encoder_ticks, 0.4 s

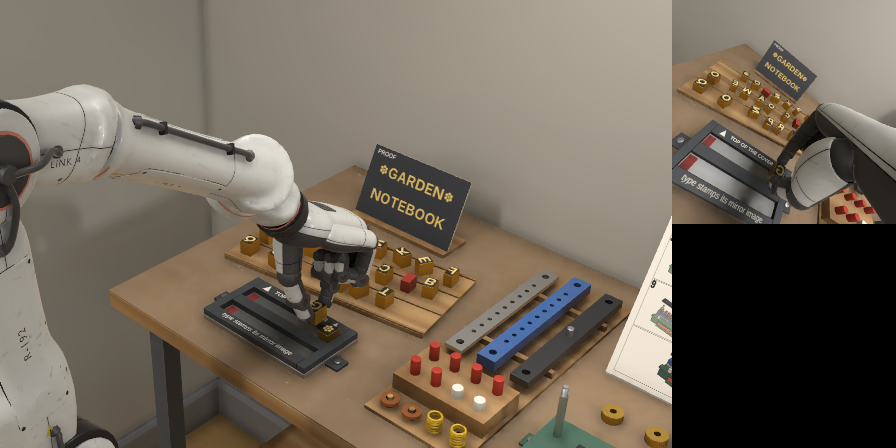R joints -6 -11 133 -24 24 18, 538 48 65, 3 -1 -100, 100 -6 3, 9, tips 21 44 176, 22 84 178, 10 65 89, -14 60 80, -31 60 72. Torso joints 380. Base. Camera -347 -662 870, 68 52 -52, 62 -78 3
1978,1917,3566,1775,2318,2253,9,21,44,176,22,84,178,10,65,89,-14,60,80,-31,60,72,380,0,0,2048

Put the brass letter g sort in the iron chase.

1979,1939,3571,1764,2297,2286,0,22,56,173,24,73,175,10,64,89,-15,60,80,-31,60,72,380,0,0,2048
